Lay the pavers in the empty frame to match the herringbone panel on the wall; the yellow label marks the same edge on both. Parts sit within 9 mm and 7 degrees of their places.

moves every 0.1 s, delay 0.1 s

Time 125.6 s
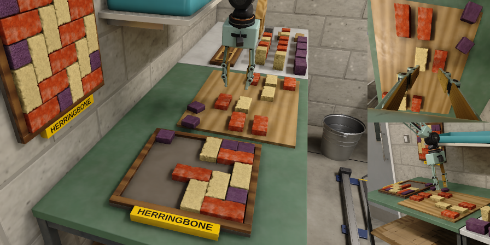C531 R555626539505599515405500532066e622469468

R523500551500501500500
R523501551500501500500
R525500550500501500500
R525499550
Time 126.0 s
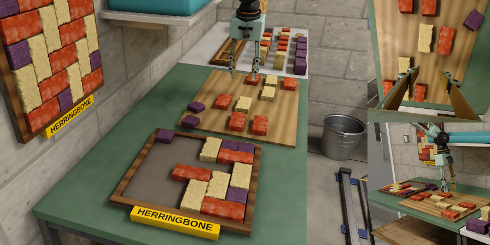C531 R564626560505599512406500534066e627473481

R526502549500501500500
R527506548
R526511544
R522517534501500500500
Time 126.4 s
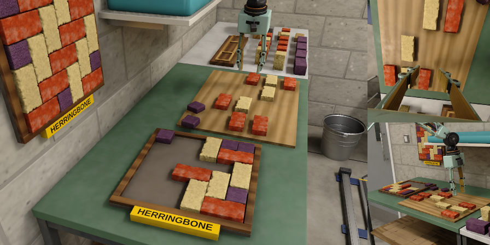C531 R575627581505599510406501535066e632478493

R515520523
R509519512
R503513505
R501506501
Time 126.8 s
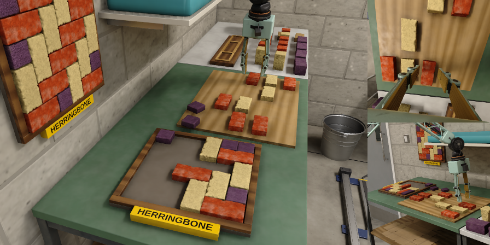C531 R581635589504599510406501535066e635484502

R500503500
hold
hold
hold
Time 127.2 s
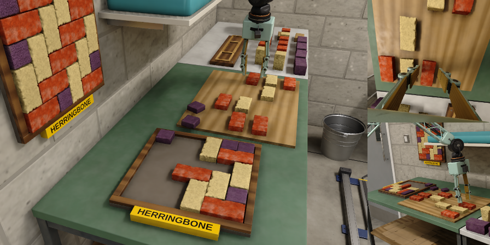C531 R581636589505599511406500535066e634485502

hold
R500506499
R501511499
R500515500
R500512500
